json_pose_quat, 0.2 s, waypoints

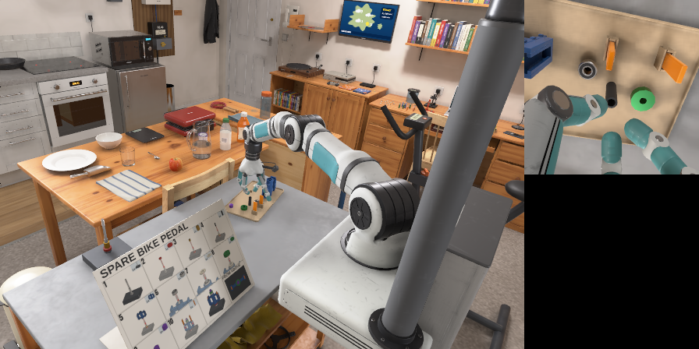R 702 -350 943, -1 0 -100, 50 87 0, 23, tips 0 -20 146, 113 -36 129, 11 16 147, -11 15 146, -111 -36 131. Base. Camera -110 667 1721, 53 -71 -47, -78 -63 7
{"arm": {"position": [0.702, -0.350, 0.943], "rotation": [0.003, -0.256, -0.967, 0.000], "gripper": 0.023, "thumb": [0.000, -0.020, 0.146], "index": [0.113, -0.036, 0.129], "middle": [0.011, 0.016, 0.147], "ring": [-0.011, 0.015, 0.146], "little": [-0.111, -0.036, 0.131]}, "base": [0.000, 0.000, 0.000]}

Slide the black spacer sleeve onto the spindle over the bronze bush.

{"arm": {"position": [0.702, -0.349, 0.934], "middle": [0.012, 0.016, 0.146], "little": [-0.113, -0.036, 0.129]}}
